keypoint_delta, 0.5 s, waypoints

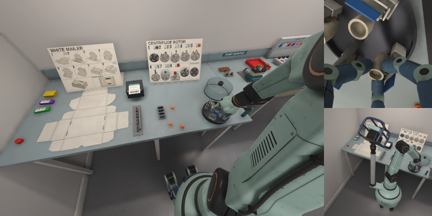R 325 521 366, -14 94 30, -63 15 -76, 17, tips 0 -17 145, 13 6 145, -16 9 145. Base. Head -17 53. Camera 1477, 0 80 60, 100 0 0

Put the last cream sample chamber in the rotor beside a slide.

R500503500491502490510498512t499513494i491496495m515486490
